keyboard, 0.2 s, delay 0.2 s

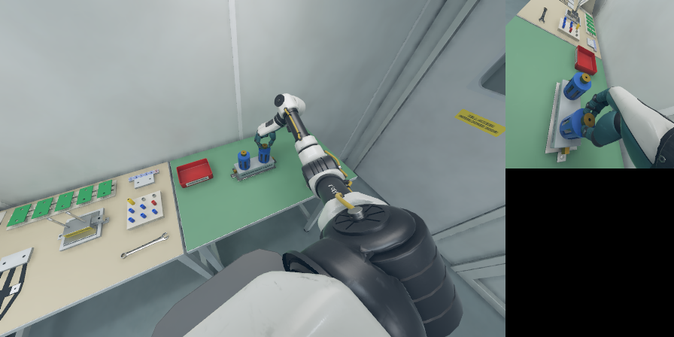R 58 555 603, 0 100 0, -100 0 2, 18, tips 14 31 124, 24 63 125, 5 63 125, -10 43 55, -22 42 51. Base. Head -34 50. Camera 701, 0 77 64, 100 0 0

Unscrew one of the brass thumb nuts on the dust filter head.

> q1 x12 thumb -1 -15 4 index 2 8 2 middle -1 7 3
